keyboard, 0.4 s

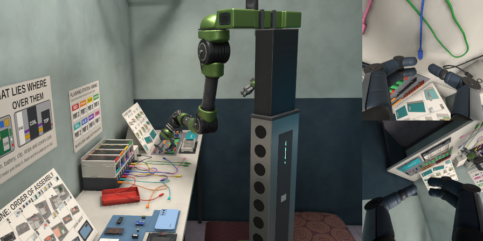R 404 404 2430, -73 68 9, -36 -26 -89, 19, tips 0 -19 130, 12 17 131, -12 18 130. L -120 686 2125, -17 97 15, -89 -9 -44, 20, tips 0 19 130, 12 -18 131, -12 -18 131. Base. Camera 735, -1 23 97, 100 3 0

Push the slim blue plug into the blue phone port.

R> x1 L> a1 f34 w3 q2
